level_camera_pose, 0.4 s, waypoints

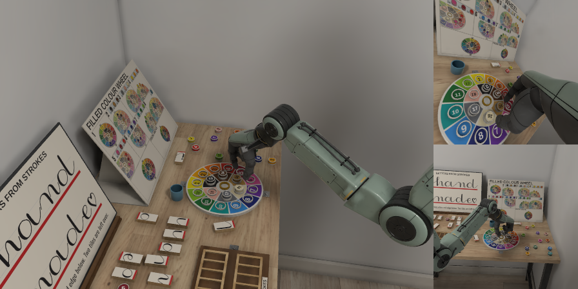R 86 733 886, -1 100 0, -50 0 87, 22, tips 20 28 148, 20 85 150, 8 53 85, -14 49 76. Base. Camera 815, 1 59 81, 100 -2 0
R521683472499600500450500587022t500500500i500500500m500500500r500500500 B500500500

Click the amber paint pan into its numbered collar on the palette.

R537683490500600500490500600020i500499500m500500504r500499503
